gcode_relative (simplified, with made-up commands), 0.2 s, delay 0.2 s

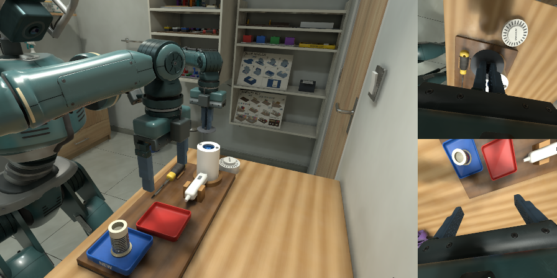R 467 -46 241, 0 0 -100, 10 99 0, 99. L 401 326 189, -1 -1 -100, 100 0 -1, 7. Base. Camera 691 -402 508, -32 84 -43, 93 37 3

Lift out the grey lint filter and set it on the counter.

T1 G91 G1 X-21.3 Y40.1 Z-26.8 A-0.2 B0.1 C-13.5 S78.2
T2 G91 G1 X-5.2 Y9.0 Z-37.3 A-0.3 B0.0 C0.0 S0.3
